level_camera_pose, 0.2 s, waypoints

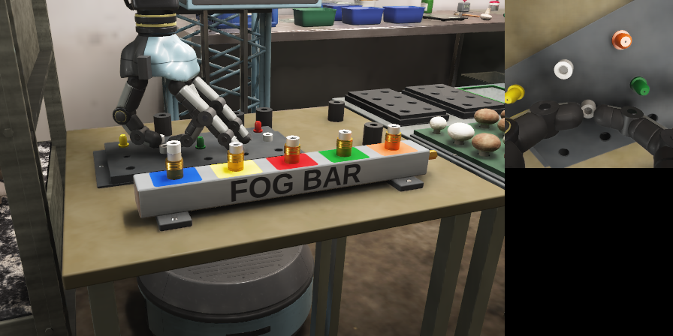R -140 265 721, 0 100 0, 98 0 -17, 10, tips 0 -18 159, 30 125 157, 0 15 161, -30 125 157. Camera 293, 0 39 92, 100 0 0
R465566430500600500598500483010t500500500i500500500m500500500r500500500

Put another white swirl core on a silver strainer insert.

R465566430500600500598500483000t500501498i500496503m500496497r500496504
